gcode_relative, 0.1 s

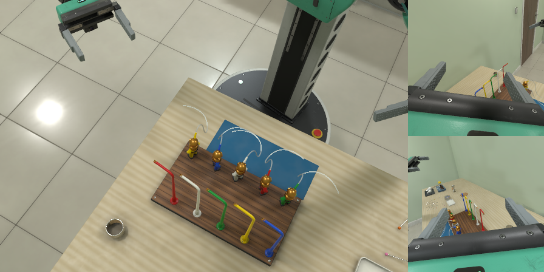R 604 -184 371, 31 95 -9, 95 -31 3, 107. L 443 398 435, 83 -56 -7, -54 -75 -39, 110. Camera 957 334 1084, -39 -27 -88, -63 77 4

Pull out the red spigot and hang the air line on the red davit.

T1 G91 G1 X-1.5 Y6.0 Z-2.6 A-0.7 B0.9 C-1.0 S100.5
